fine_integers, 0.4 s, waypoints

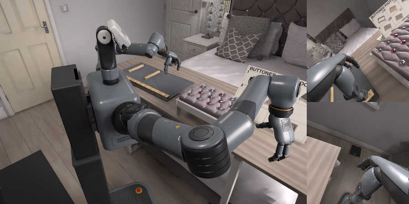R 514 -393 244, 2 45 -89, 0 -89 -45, 96, tips 17 -13 122, 29 102 125, 6 107 124, -18 107 121. L 465 278 245, 1 -1 -100, -97 -26 -1, 46, tips 17 -4 123, 27 -89 123, 6 -44 74, -13 -40 67. Base. Camera -55 -713 767, 31 77 -56, 92 -38 -2
51434,-39293,24382,-26763,92,-192,9600,1733,-1307,12184,2864,10193,12479,560,10681,12441,-1799,10687,12071,46467,27838,24508,24894,-19148,195,4593,1709,-388,12292,2742,-8863,12343,560,-4399,7448,-1310,-4019,6659,0,0,0

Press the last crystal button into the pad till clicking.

51523,-39390,24406,-26796,-81,-101,9600,1699,-1264,12175,2919,10515,12292,560,10684,12436,-1750,10694,12066,46358,28099,24508,24934,-19157,128,4608,1699,-380,12290,2740,-8859,12346,560,-4387,7381,-1327,-4014,6569,-2,7,-2
